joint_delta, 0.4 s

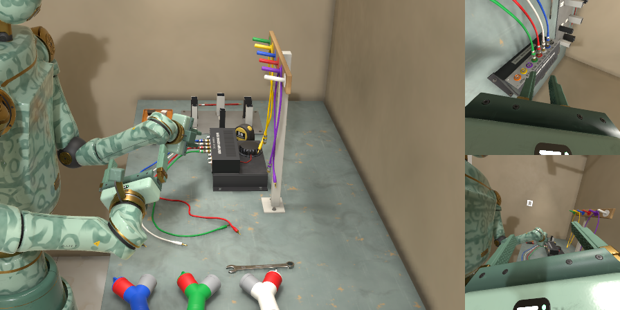R joints 65 84 -80 108 -8 81 -165, 389 -257 1136, 7 96 26, 91 -17 39, 110. L joints 20 -8 -19 105 -23 -114 8, 512 251 932, 48 72 -50, 22 45 86, 27. Torso joints 331. Base. Camera 506 -1424 1759, 6 88 -46, 100 -5 3

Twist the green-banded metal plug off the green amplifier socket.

L568462633374546478656500 B500500500
